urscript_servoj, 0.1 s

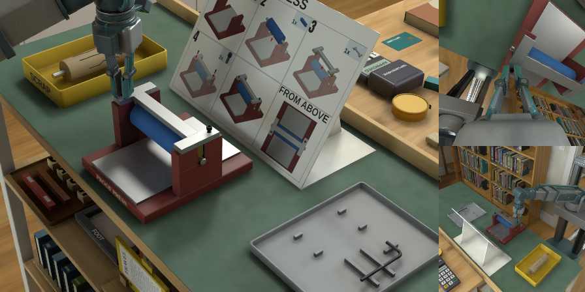R joints 14 109 78 78 0 -109 136, 615 -138 144, 0 0 -100, 50 -86 0, 8. Torso joints 541. Base. Camera 70 -1090 832, 50 62 -60, 78 -62 0
servoj([0.2399, 1.9025, 0.078, 0.078, 0.0022, -1.9024, 2.3746])
rq_move(234)
set_torso([0.541])
set_base([0.000, 0.000, 0.0000])

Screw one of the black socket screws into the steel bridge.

servoj([0.2395, 1.9029, 0.077, 0.077, 0.0018, -1.9018, 2.9066])
rq_move(255)
set_base([0.000, 0.000, 0.0001])
